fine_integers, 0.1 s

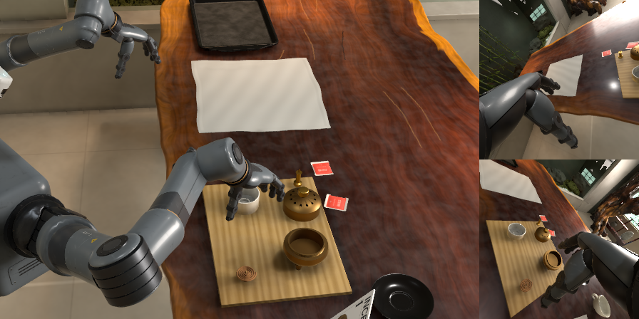R 485 -325 1051, 0 0 -100, 100 0 0, 96, tips 17 -13 122, 29 106 123, 6 107 125, -18 107 121. L 577 185 1127, 0 0 -100, -100 0 0, 96, tips 17 13 122, 29 -106 123, 6 -107 125, -18 -107 121. Base. Camera -328 -1082 2100, 55 54 -64, 71 -70 3
48513,-32469,105061,22232,22190,-17,9600,1684,-1270,12194,2906,10596,12350,560,10699,12461,-1797,10678,12108,57671,18481,112715,22202,-22197,41,9600,1695,1268,12195,2906,-10599,12349,560,-10691,12459,-1799,-10701,12099,0,0,0

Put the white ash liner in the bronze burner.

48486,-32666,104998,22245,22199,8,9600,1682,-1266,12194,2905,10593,12350,560,10697,12462,-1797,10676,12109,57754,18279,112752,22214,-22201,-8,9600,1695,1267,12195,2906,-10599,12348,560,-10691,12459,-1799,-10701,12099,2348,-38,-361
